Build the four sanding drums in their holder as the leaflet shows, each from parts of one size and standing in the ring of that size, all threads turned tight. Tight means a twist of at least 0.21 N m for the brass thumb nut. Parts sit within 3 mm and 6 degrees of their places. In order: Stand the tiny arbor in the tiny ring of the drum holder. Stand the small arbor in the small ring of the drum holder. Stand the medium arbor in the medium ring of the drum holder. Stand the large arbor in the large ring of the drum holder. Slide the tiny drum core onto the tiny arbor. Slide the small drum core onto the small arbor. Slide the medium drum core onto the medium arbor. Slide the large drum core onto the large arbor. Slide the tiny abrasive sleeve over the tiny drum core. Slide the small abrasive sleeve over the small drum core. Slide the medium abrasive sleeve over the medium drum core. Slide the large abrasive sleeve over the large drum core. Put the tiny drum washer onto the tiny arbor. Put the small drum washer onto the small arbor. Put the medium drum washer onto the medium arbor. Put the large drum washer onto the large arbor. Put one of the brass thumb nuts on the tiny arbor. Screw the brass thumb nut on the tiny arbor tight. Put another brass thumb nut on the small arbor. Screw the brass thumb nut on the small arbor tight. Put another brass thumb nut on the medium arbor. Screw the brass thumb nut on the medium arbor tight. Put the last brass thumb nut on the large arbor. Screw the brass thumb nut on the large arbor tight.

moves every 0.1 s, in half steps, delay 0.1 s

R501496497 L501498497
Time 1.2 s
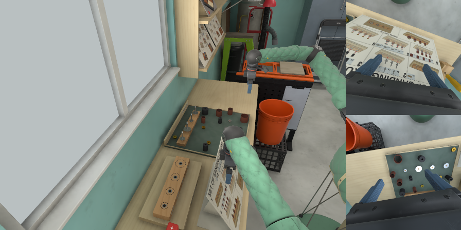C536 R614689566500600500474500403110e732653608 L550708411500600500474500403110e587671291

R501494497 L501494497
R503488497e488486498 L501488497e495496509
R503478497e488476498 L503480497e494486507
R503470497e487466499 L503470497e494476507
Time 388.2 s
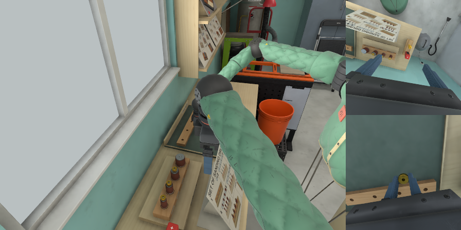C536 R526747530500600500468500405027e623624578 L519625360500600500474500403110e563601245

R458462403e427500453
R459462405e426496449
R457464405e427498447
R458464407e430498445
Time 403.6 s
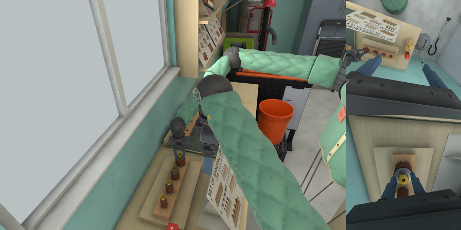C536 R494734464501600500600499502038e580621540 L519625359500600500474500403110e563601246

R503496501500394500500
R503496501498394501500e490512487
R503496501498394501500
R503496501501394502500
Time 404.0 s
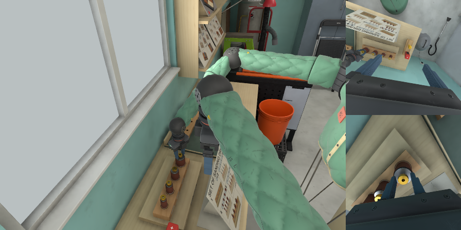C536 R494734464501600500575499566038e580622540 L519625359500600500474500403110e563601246

R503498503500396500500
R503496501500394500500e493514490
R503496501500394500500
R503498501500394500500
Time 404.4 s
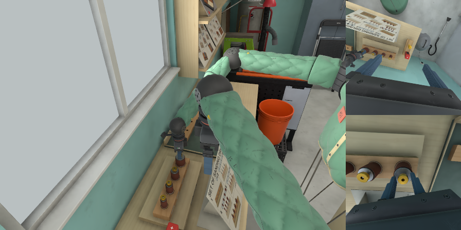C536 R494733464501600501495499600038e580623541 L519625359500600500474500403110e563601246

R505500502500394500500e493510490
R503498503498394501500
R503496501500394500500
R503498501500392500500
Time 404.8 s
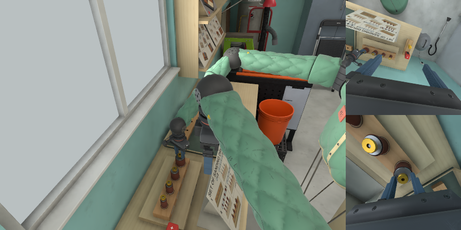C536 R494734464500600501424500565038e580623541 L519625359500600500474500403110e563601246

R503496501500396500500e490512487
R503498501500396500500
R503496501500394500500
R503496501500392500500e493514490
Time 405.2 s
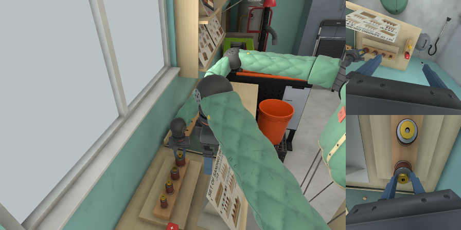C536 R494734464500600501400500490038e580623541 L519625359500600500474500403110e563601246

R503498503500396500500
R503498501500396500500
R503498501500396500500e490508487
R503496501500394500500
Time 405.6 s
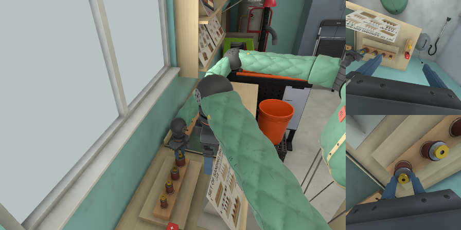C536 R495734464499600500430500428038e581624541 L519625359500600500474500403110e563601246

R503496501500396500500
R503496501500394500500
R503498503500396500500
R503498503500396500463e489508485
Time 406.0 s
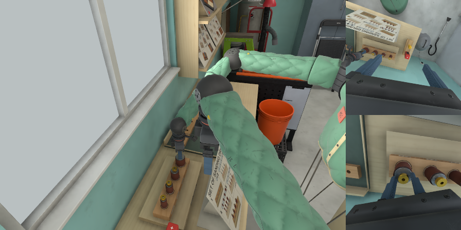C536 R494734464499600500513500401038e581624542 L519625359500600500474500403110e563601246

R503496501500430500500
R502494499500474500500
hold
R503500503500504500500
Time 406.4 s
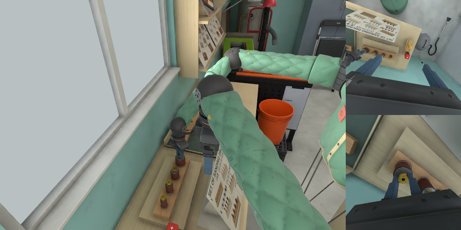C536 R494733464500600500553500415027e581623541 L519625359500600500474500403110e563601245

R503500503500538500500
R503500503500578500500
R503500503500600500500
R503500503500608500500
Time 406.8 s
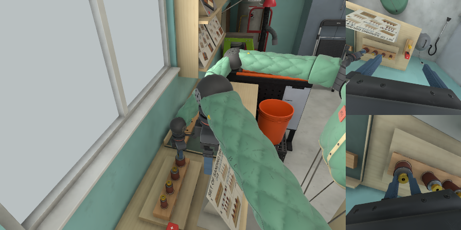C536 R494733464500600500516500401027e581624542 L519625359500600500474500403110e563601246

R503500503500606500500e490510487
R503500503500606500500
R503500503500608500500
R503500503500610500500e489508485
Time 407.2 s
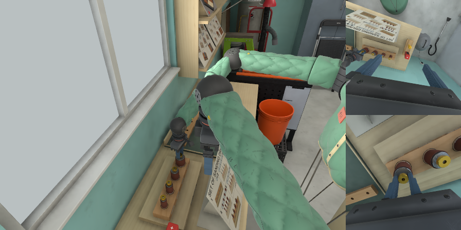C536 R494733464500600500440500420027e581624541 L519625359500600500474500403110e563602246

R503500503500606500500
R503500503500604500500
R503500503500608500500e489508485
R503500503500608500500
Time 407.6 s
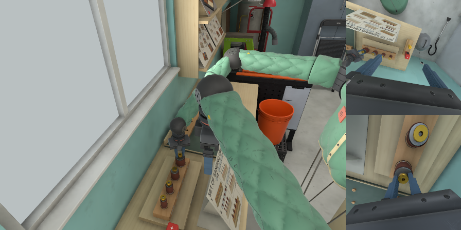C536 R494733464500600500401500488027e580624541 L519625359500600500474500403110e563601246

R503500501500606500500
R503500503500608500500
R503500503500604500500
R503500503502606499500e489508485
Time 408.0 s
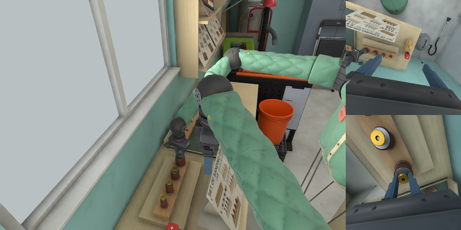C536 R494733464500600500422500563027e580623541 L519625359500600500474500403110e563601246

R503500503502608499500
R503500501500606500500
R503500503501606502500e490510487
R503500503501604502500
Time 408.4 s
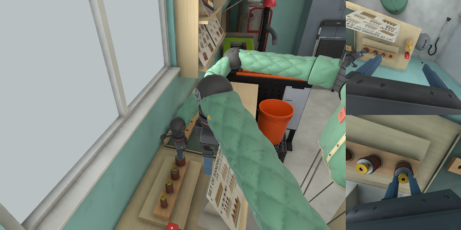C536 R495734464501600500493500600027e580623541 L519625359500600500474500403110e563602246

R503500503500604500500e489506485
R503500503500606500500
R503500501502608499500
R503500501502606499500
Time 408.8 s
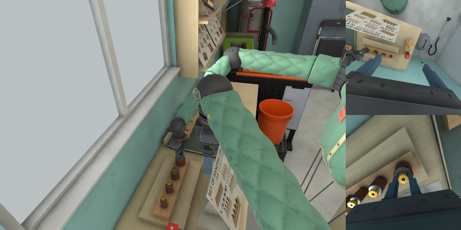C536 R495734464500600500566500575027e580622541 L519625359500600500474500403110e563601246

R503500503500604500500e490510487
R503500503500606500500
R503500503500608500500
R503500503500604500500e489504485
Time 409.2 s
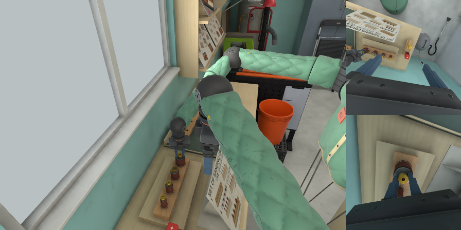C536 R495734464500600499599500513027e580622541 L519625359500600500474500403110e563602246

R503500503500594500500
R503500503500552500500
hold
hold
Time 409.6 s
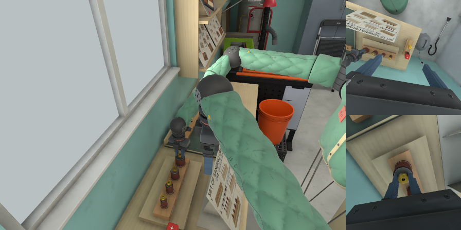C536 R494734464500600499588500453027e580621540 L519625359500600500474500403110e563601246

R503498501500500500500
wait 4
R503496501500500500500
hold
hold
hold
R503496501500500500511
